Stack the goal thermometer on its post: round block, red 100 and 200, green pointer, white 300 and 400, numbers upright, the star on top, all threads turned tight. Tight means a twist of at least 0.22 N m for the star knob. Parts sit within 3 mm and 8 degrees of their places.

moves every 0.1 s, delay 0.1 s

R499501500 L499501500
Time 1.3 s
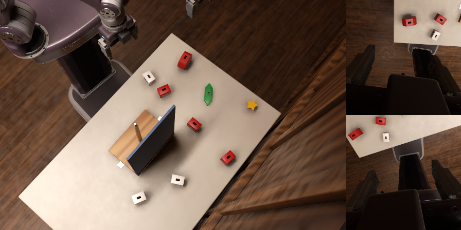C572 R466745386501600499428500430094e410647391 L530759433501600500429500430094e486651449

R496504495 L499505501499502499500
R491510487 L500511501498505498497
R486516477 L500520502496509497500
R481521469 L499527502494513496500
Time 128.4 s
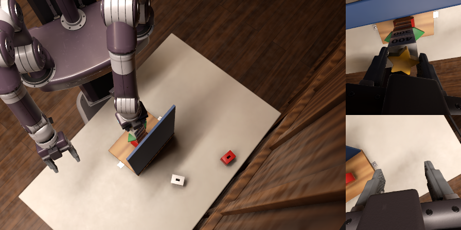C572 R415805302523588458413500451071e396691353 L473798337501600499405500469052e473687380

L500501501501554500500
L500501501501554500500
L500501501501554500500
L500501501501554500500
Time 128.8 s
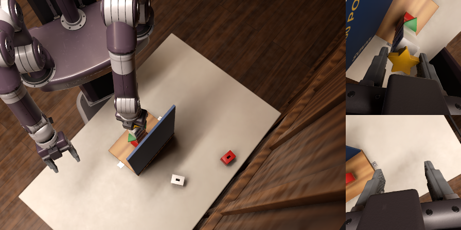C572 R415805302523588458413500451071e396691353 L473798337501600499411501545052e473687380

L500501501501554500500
L500501501501554500500
L500501501501554500500
L500501501501552500500
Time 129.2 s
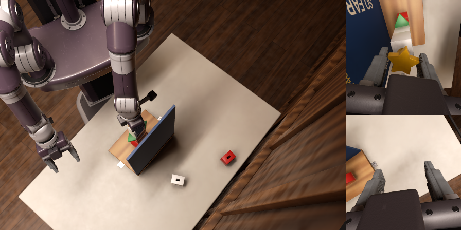C572 R415805302523588458413500451071e396691353 L473798337501600499468501595052e473686380

L500501501501545500500
L500501501501537500500
L500501501501529500500
L500501501501523500500
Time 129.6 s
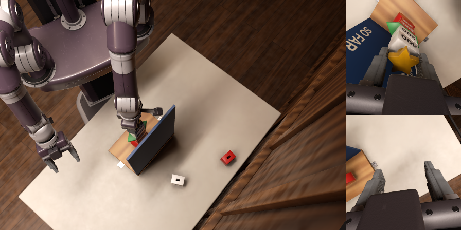C572 R415805302523588458413500451071e396691353 L473798337500600498528502596052e473686380

L500501501501514500500
L500501501501507500500
hold
hold
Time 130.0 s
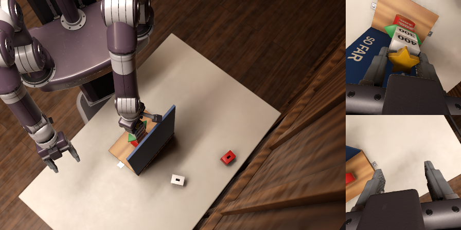C572 R415805302523588458413500451071e396691353 L473798337500600499542501591052e473687380

L500501501500502499514
hold
hold
hold
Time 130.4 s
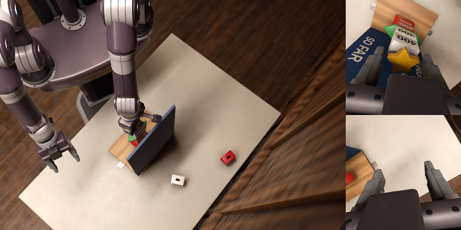C572 R415805302523588458413500451071e396691353 L473798338501600499543501590066e473687380

L501499500500501500503
L501491501
L500481501500500500507
L498470501
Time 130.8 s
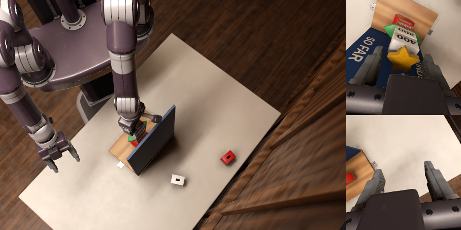C572 R415805302523588458413500451071e396691353 L473795338501600499544501590076e473684383

L495464504500500500508
L487468511
L478478519501500500506
L471488524
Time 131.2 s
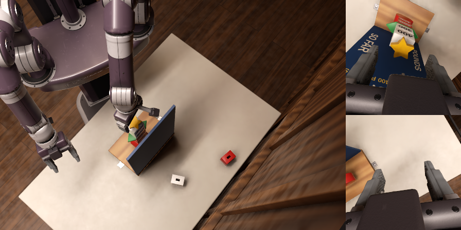C572 R415805302523588458413500451071e396691353 L469782341501600499544501590090e471678393

L470495525501500500503
L475499521
L482500515
L488501510
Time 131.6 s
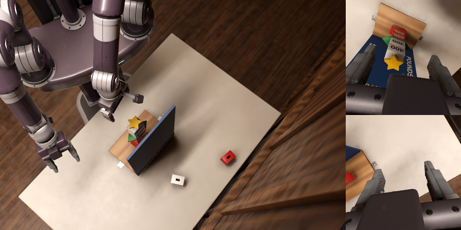C572 R415805302523588458413500451071e396691353 L458779349501600499544500590093e468676399

L493501507
L496501504
hold
hold
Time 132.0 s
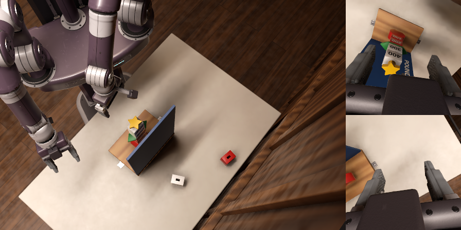C572 R415805302523588458413500451071e396691353 L455779352501600500544500590093e467675400

hold
hold
hold
hold
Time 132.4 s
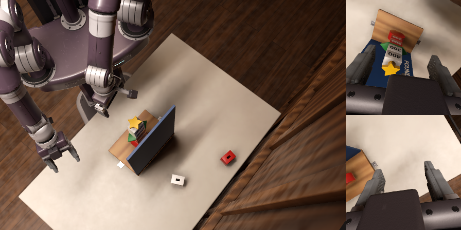C572 R415805302523588458413500451071e396691353 L455779352501600500544500590093e468675400

hold
hold
hold
hold
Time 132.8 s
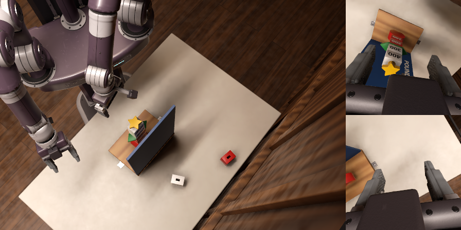C572 R415805302523588458413500451071e396691353 L455779352501600500544500590093e468675400

done
